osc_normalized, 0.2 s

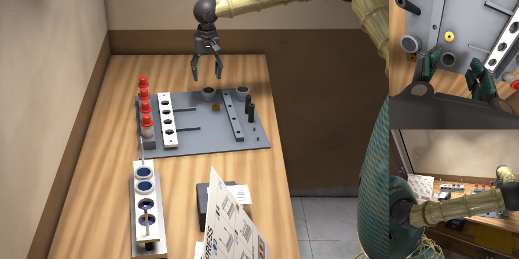R 780 -419 137, 0 1 -100, 87 49 1, 68. Base. Camera 200 1129 1088, 30 -75 -59, -93 -37 -2

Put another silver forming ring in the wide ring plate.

[0.006, -0.130, -0.099, 0.000, 0.000, 0.000, -0.21, 0.000, 0.000, 0.000]
